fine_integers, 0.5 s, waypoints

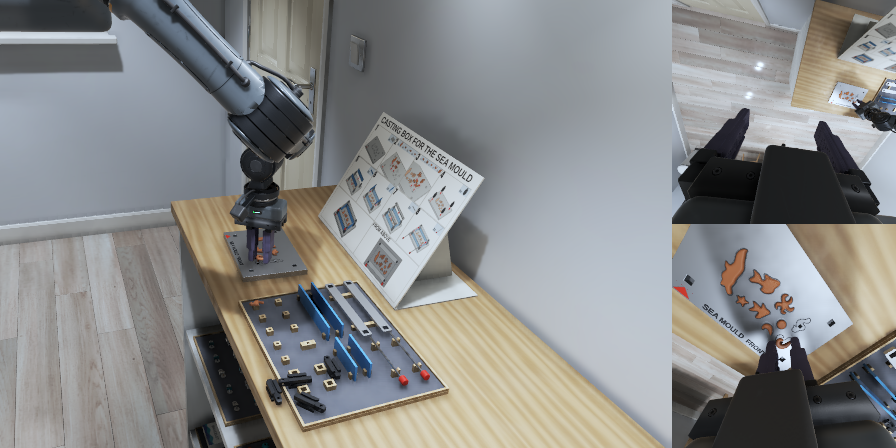R 342 -92 37, 0 0 -100, 81 -58 0, 20. L 440 374 555, 0 0 -100, 0 -100 0, 94. Base. Camera -6 -1152 665, 39 81 -44, 91 -40 8
34248,-9239,3742,-27914,-14393,-38,2036,44010,37388,55458,31413,-2,6,9400,0,0,0

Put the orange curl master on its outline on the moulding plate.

34265,-9245,2729,-27912,-14388,-47,1736,44020,37387,55445,31414,-1,6,9400,1,0,0
